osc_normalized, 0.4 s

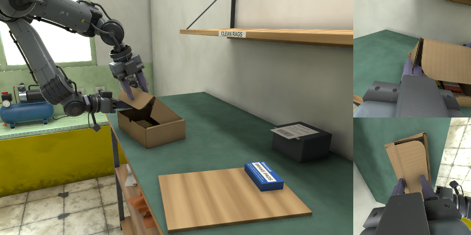R 219 -24 163, 33 -2 -94, -94 5 -33, 44. L 241 92 94, 99 -3 -16, -3 -100 1, 6. Base. Camera -169 -836 378, 53 79 -32, 83 -56 -1

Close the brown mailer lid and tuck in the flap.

[-0.088, 0.006, 0.116, 0.000, 0.000, 0.000, 0.08, 0.000, 0.000, 0.000, 0.000, 0.000, 0.000, 1.00, 0.000, 0.000, 0.000]
